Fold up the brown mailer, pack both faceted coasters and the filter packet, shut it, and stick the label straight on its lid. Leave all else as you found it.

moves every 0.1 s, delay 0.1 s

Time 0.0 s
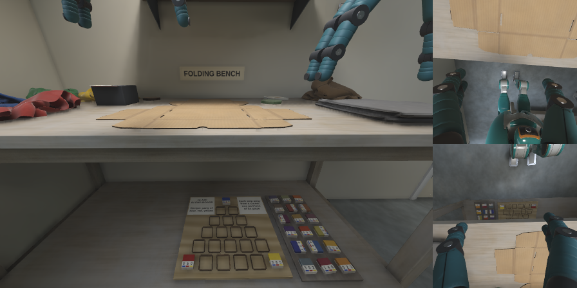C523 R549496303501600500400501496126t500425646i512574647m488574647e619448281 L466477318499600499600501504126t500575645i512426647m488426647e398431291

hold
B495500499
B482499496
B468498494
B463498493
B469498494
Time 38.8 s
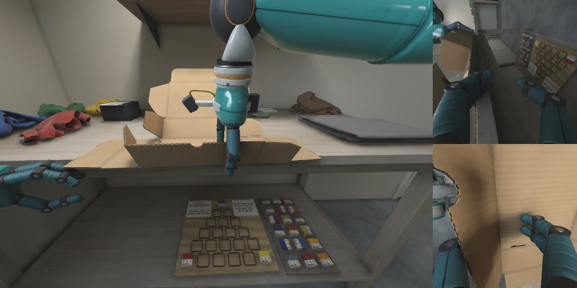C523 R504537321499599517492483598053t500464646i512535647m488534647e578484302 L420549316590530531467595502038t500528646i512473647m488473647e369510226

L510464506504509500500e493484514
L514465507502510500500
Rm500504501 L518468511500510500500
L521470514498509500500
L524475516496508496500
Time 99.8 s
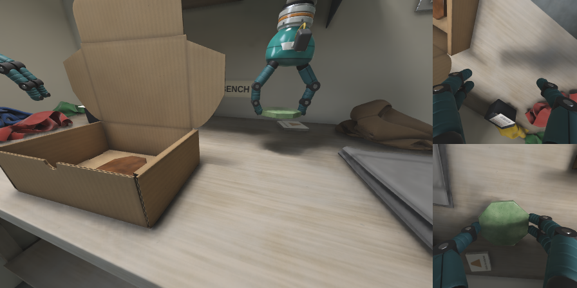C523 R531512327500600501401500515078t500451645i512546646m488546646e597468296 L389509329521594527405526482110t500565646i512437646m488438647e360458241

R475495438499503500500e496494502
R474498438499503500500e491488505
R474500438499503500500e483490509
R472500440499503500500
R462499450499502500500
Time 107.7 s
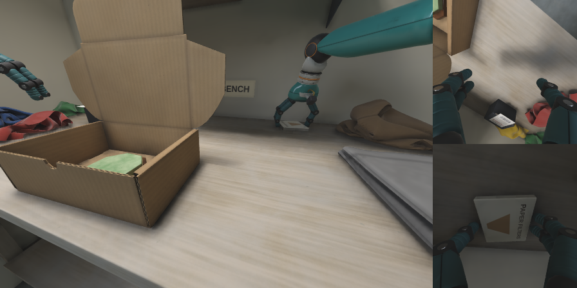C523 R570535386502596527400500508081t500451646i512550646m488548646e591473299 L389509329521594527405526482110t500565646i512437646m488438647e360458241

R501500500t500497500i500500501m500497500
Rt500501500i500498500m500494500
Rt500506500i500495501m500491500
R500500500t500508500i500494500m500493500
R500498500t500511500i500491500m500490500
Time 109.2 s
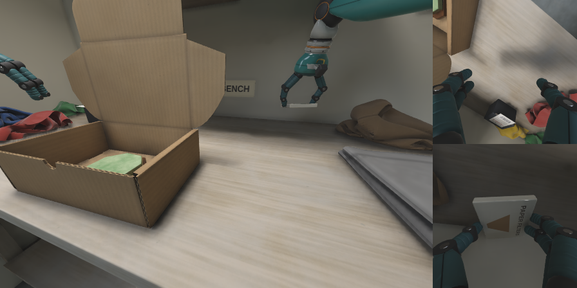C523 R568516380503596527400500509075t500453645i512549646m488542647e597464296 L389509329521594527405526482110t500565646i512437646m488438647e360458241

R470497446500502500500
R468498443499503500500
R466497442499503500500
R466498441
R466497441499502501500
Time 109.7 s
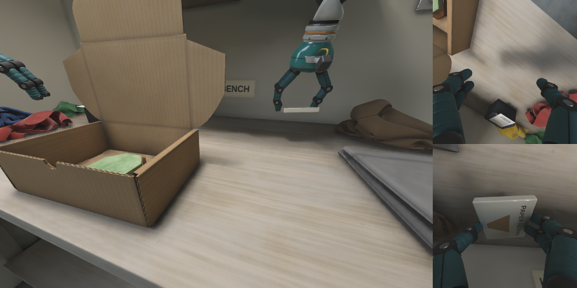C523 R551514350504596528401501513075t500453645i512549646m488542647e607462289 L389509329521594527405526482110t500565646i512437646m488438647e360458241

R466497441499503501500e501495499
R465498441499503500500e493494505
R465497442499502500500
R465498441499502500500
R465497441500503500500
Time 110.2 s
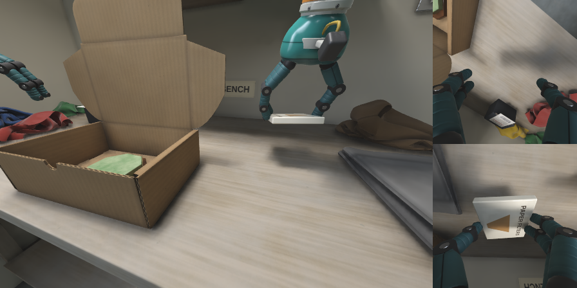C523 R533513319505596527401500517075t500453645i512549646m488542647e603460292 L389509329521594527405526482110t500565646i512437646m488438647e360458241

R465497441
R465497442499502500500e456490523
R462498445499503500500e445483524
R457498451499503500500e432474520
R450498472499502500500e431479514
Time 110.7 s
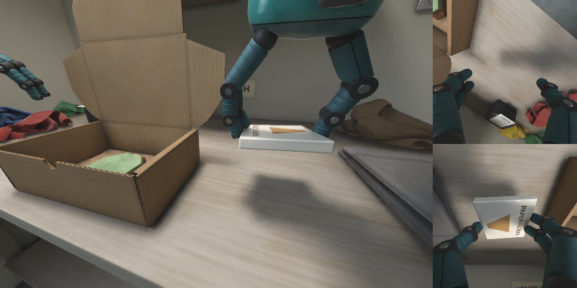C523 R513512289506596527402500521075t500453645i512549646m488542647e576454304 L389508329521594527405526482110t500565646i512437646m488438647e360458241

R444498498499503500500
R441499517499503500500
R441497527500502501500
R440497531500502501500
R440497533500502501500
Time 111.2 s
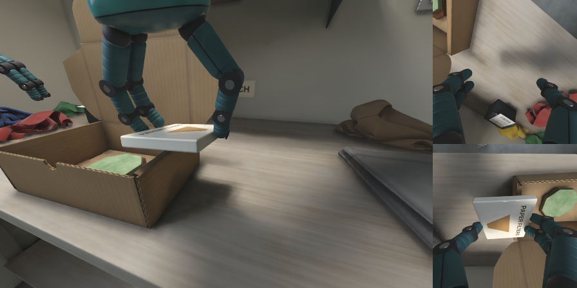C523 R478511298508596526404501527075t500453645i512549646m488542647e547452306 L389509329521594527405526482110t500565646i512437646m488438647e360458241

R441500532500502501500
R443505530
R454522523501501501500
R468542515e471522491
R484545508e485523495
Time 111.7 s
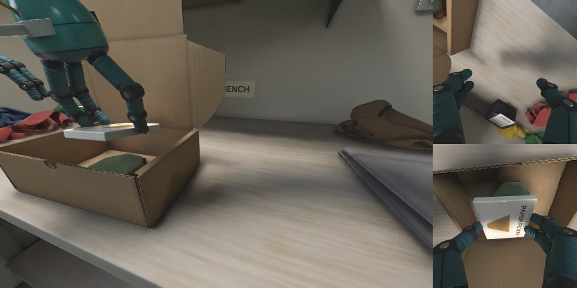C523 R456520309509596526404501529075t500453645i512549646m488542647e524458300 L389509329521594527405526482110t500565646i512437646m488438647e360458241

R494533504e495518498
R500519502
R501508501
hold
hold
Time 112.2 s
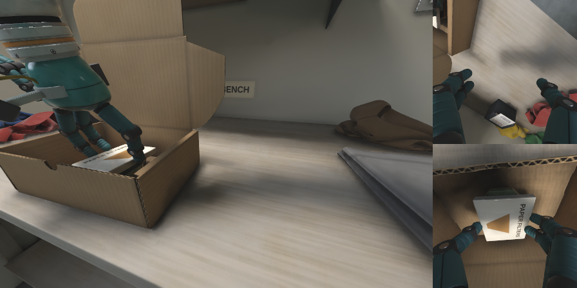C523 R454528310507596527404499529076t500452645i512549647m488542646e523463300 L389509329521594527405526482110t500565646i512437646m488438647e360458241

R501504501t500509500i500490500
Rt500504500i500495500m500498500
R501503501t500499500i500501500m500501500
R501499501t500499500i500502500m500502500
R501480501t500498500i500503500m500504500
R503459499t500496500i500504500m500505500
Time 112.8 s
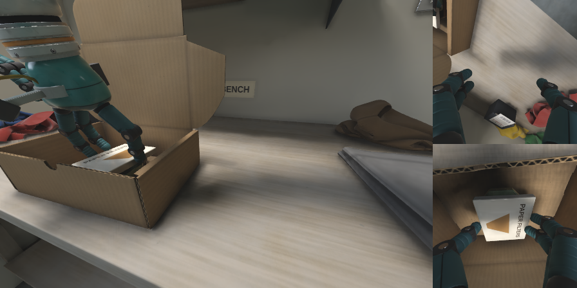C523 R454527310508596527404500529079t500450645i512551647m488543646e523461300 L389509329521594527405526482110t500565646i512437646m488438647e360458241

R513454489t500491500i500509500m500514501
R521463480t500486500i500513500m500518501e517476505
R517479485i500509500
Rt500494500i500504500
hold
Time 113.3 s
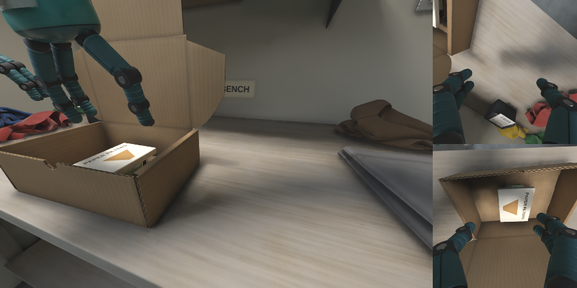C523 R460509304507596527404500529109t500436645i512563647m488561647e529452302 L389509329521594527405526482110t500565646i512437646m488438647e360458241

hold
hold
B499502499
B496505497
B493509495
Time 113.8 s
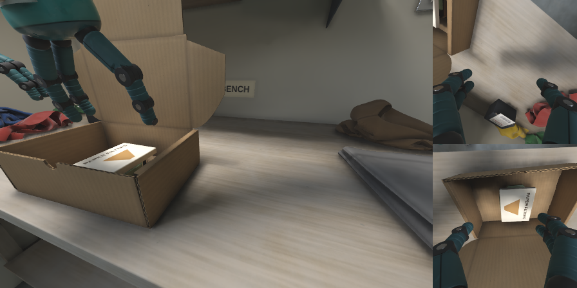C523 R460510305508596526404500529110t500436645i512563647m488562647e528452301 L389509329521594527405526482110t500565646i512437646m488438647e360458240

B490514493
B487518490
B485521488
B483524487
B480527485
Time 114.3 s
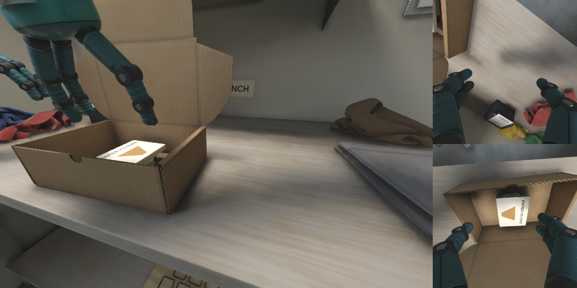C523 R460510305508596526404500529110t500436645i512563647m488562647e528452301 L389509329521594527405526482110t500565646i512437646m488438647e360458241

B478530483
B477532482
B475534481
B474536480
B473538479
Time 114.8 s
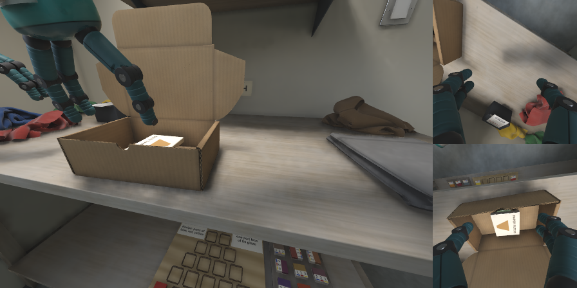C523 R460510305508596526404500529110t500436645i512563647m488562647e528452301 L389509329521594527405526482110t500565646i512437646m488438647e360458241

B472539479
B472540478
B472540478
B472539478
B472538479
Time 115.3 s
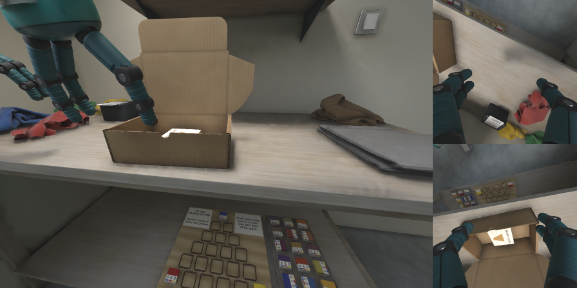C523 R460510305508596526404500529110t500436645i512563647m488562647e529452301 L389509329521594527405526482110t500565646i512437646m488438647e360458241

B473538479
B474537480
B475535481
B476532482
B478530483
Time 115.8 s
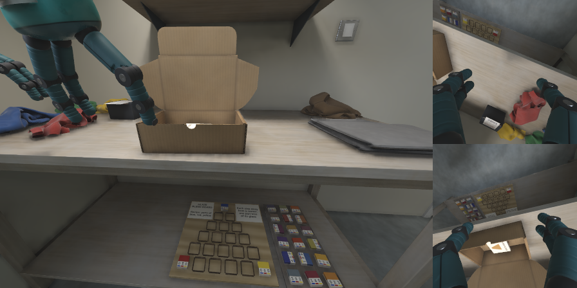C523 R460510305508596526404500529110t500436645i512563647m488562647e529452301 L389509329521594527405526482110t500565646i512437646m488438647e360458241

B480527485
B483524487
B485521488
B487518490
B490514492
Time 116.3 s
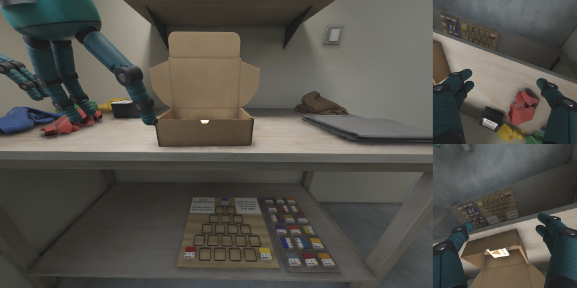C523 R460510305508596526404500529110t500436645i512563647m488562647e529452301 L389509329521594527405526482110t500565646i512437646m488438647e360458241

B493510495
B496506497
hold
hold
R504499503500498500500t500502500m500499500 L502499502500502501500t500498500i500502500m500501500
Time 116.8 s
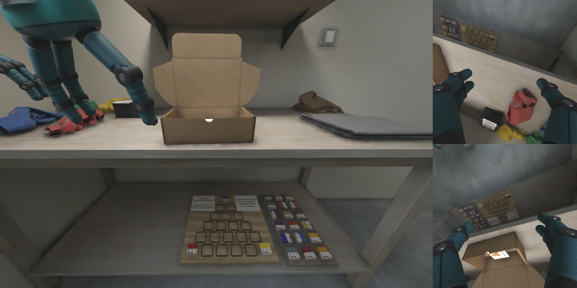C523 R460510305508596526404500529110t500436645i512563647m488562647e528452301 L389509329521594527405526482110t500565646i512437646m488438647e360458241

R518495517500489496500t500511500i500491500m500491500 L510495511502510505500t500489500i500510500m500509500
R533490533501479493500t500513500i500489500m500488500 L520491522503519509500t500487500i500513500m500512500
R543488543501474492500i500489500m500488500 L526489528504523511500i500513500m500512500
R545488544501473492500t500505500i500489500m500488500 L527488529504524512500t500494500i500513500m500512500
R544488542501473491500t500503500i500489500m500488500 L526488527505524512500t500496500i500513500m500512500
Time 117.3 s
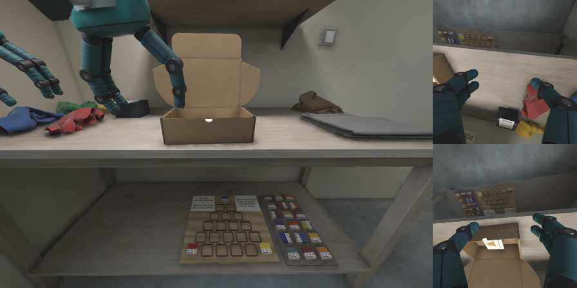C523 R477505321508595531401511493084t500448646i512551647m488549647e546449305 L398504340515595526402511515083t500552646i512452646m488451647e365466256

R543488541501473491500t500504500i500489500m500488500e540491501 L526488527505524512500t500495500i500513500m500512500
R543488541501473491500t500507500i500488500m500488500e541489498 L525488527504524512500t500493500i500512500m500512500
R543487542501473491500t500509500i500488500m500488500 L526488528504524511500t500491500i500512500m500512500
R543487542501473491500t500509500i500488500m500494500 L526488527505523511500t500491500i500505500m500506500
R543488542501473491500t500509500i500495500m500495500 L525488527505523512500t500490500i500505500m500505500
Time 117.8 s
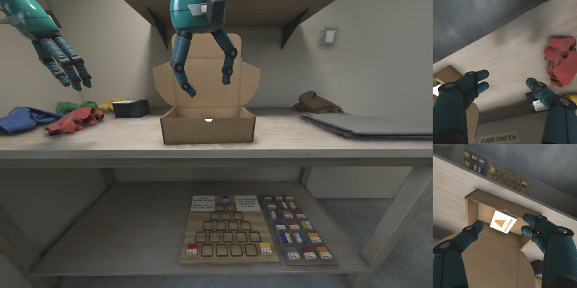C523 R498499341508593536416525452060t500456646i512535647m488533647e568445304 L411498353508596528416491553058t500543646i512469646m488467647e378467275

R543488541501473491500t500512500i500495500m500496500 L525489527505524512500t500488500m500504500
R543487542501473491500t500501500i500498500m500498500 L526489527504524511500t500497499i500504499m500504499
R543487542502473491500t500503499i500494499m500495499 L526488527504524511500t500488497i500511498m500512497
R544488542502473491500t500505500i500498500m500499500e522497492 L525488527505524512500t500498500i500501500m500502500
R544488542502473491500t500505499i500498499m500497499e518498493 L525489527505524512500t500488498i500507499m500507499
